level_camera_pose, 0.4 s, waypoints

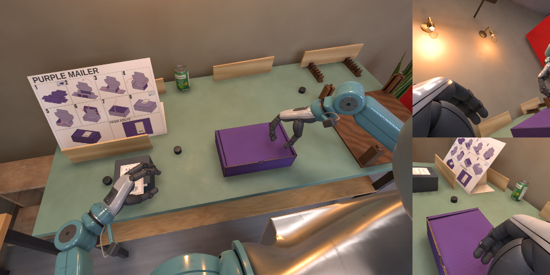R 218 574 402, -24 91 -34, -72 7 69, 31, tips 15 23 124, 21 68 125, 4 71 125. L -167 565 262, 67 56 48, -14 74 -65, 41, tips 15 -19 124, 21 -74 126, 4 -75 125. Base. Camera 1517, -3 81 59, 100 4 0
R555644350476591466428507569031t500500500i500500500m500500500 L458641315567556548486574435041t500500500i500500500m500500500 B500500500

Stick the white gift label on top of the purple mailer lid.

R559643357487596475412501548034t500499501i500503500m500501500 L440646302573542554508574433041t500501500
